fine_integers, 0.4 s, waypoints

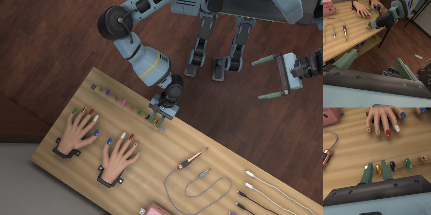R 589 -292 41, 65 -28 -71, -38 -92 1, 24. L 405 49 268, 21 -72 -66, -95 -31 4, 110. Camera 684 -252 1069, -16 -2 -99, -16 99 0
58932,-29155,4116,27164,-5315,11149,2400,40535,4874,26841,20123,-14424,8728,11000

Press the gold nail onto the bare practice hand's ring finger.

58942,-29153,4072,27164,-5311,11149,0,40536,4872,26833,20124,-14423,8727,11000
